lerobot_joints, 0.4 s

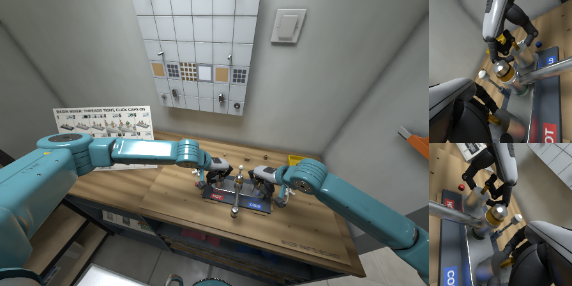R joints 54 35 -64 110 45 -64 20, 471 -73 79, 0 0 -100, 71 71 0, 21, tips 17 22 107, 17 71 108, 6 45 62. L joints 75 41 -91 110 49 -49 35, 470 81 77, 0 0 -100, -71 70 0, 21, tips 17 -22 106, 17 -71 108, 6 -45 63. Torso joints 315. Base. Camera 146 20 577, 72 18 -67, 24 -97 0
{"right_j1.pos": 53.6, "right_j2.pos": 35.4, "right_j3.pos": -63.6, "right_j4.pos": 109.7, "right_j5.pos": 44.8, "right_j6.pos": -64.0, "right_j7.pos": 20.2, "right_grip.pos": 22, "right_thumb_x.pos": 17.2, "right_thumb_y.pos": 21.7, "right_thumb_z.pos": 106.8, "right_index_x.pos": 16.9, "right_index_y.pos": 70.5, "right_index_z.pos": 107.6, "right_middle_x.pos": 6.4, "right_middle_y.pos": 44.8, "right_middle_z.pos": 62.1, "left_j1.pos": 75.4, "left_j2.pos": 40.8, "left_j3.pos": -91.3, "left_j4.pos": 110.1, "left_j5.pos": 48.9, "left_j6.pos": -49.0, "left_j7.pos": 35.3, "left_grip.pos": 22, "left_thumb_x.pos": 16.9, "left_thumb_y.pos": -21.7, "left_thumb_z.pos": 106.4, "left_index_x.pos": 16.7, "left_index_y.pos": -71.2, "left_index_z.pos": 108.0, "left_middle_x.pos": 6.3, "left_middle_y.pos": -44.8, "left_middle_z.pos": 62.5, "t1.pos": 315.0, "forward.pos": 0.0, "left.pos": 0.0, "turn_left.pos": 0.0}

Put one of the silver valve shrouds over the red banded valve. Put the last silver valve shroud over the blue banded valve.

{"right_j1.pos": 53.3, "right_j2.pos": 35.4, "right_j3.pos": -63.8, "right_j4.pos": 109.5, "right_j5.pos": 44.5, "right_j6.pos": -63.7, "right_j7.pos": 20.1, "right_grip.pos": 6, "right_thumb_x.pos": 17.7, "right_thumb_y.pos": 25.5, "right_thumb_z.pos": 105.5, "right_index_x.pos": 17.3, "right_index_y.pos": 66.9, "right_index_z.pos": 107.1, "right_middle_x.pos": 6.5, "right_middle_y.pos": 44.5, "right_middle_z.pos": 62.8, "left_j1.pos": 75.3, "left_j2.pos": 40.8, "left_j3.pos": -91.3, "left_j4.pos": 110.0, "left_j5.pos": 48.8, "left_j6.pos": -48.9, "left_j7.pos": 35.3, "left_grip.pos": 6, "left_thumb_x.pos": 16.4, "left_thumb_y.pos": -24.7, "left_thumb_z.pos": 105.4, "left_index_x.pos": 17.7, "left_index_y.pos": -66.6, "left_index_z.pos": 106.5, "left_middle_x.pos": 6.3, "left_middle_y.pos": -44.8, "left_middle_z.pos": 62.7, "t1.pos": 314.9, "forward.pos": 0.0, "left.pos": 0.0, "turn_left.pos": 0.0}
